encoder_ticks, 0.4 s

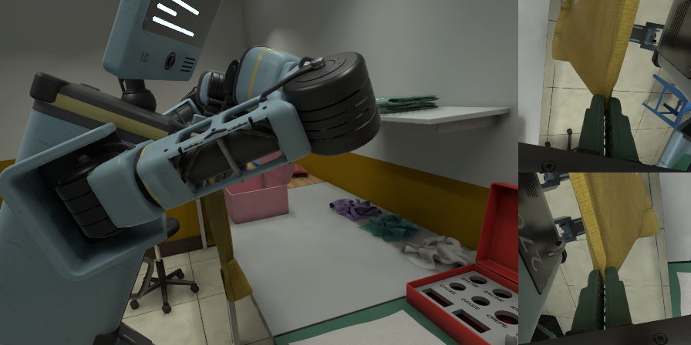R joints 135 30 -79 126 135 -93 11, 259 -88 295, -35 0 -94, 94 -1 -35, 4. L joints 140 44 -83 132 137 -95 2, 257 158 294, -34 1 -94, -94 1 34, 4. Torso joints 395. Base. Camera 156 -747 466, 26 94 -24, 95 -29 -10
3589,2389,1148,3484,3580,995,2177,4,3638,2545,1104,3554,3608,963,2073,4,395,0,0,2048

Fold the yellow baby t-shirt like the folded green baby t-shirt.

3536,2395,1110,3519,3503,1028,2177,6,3580,2551,1069,3591,3526,1000,2075,5,395,0,0,2048
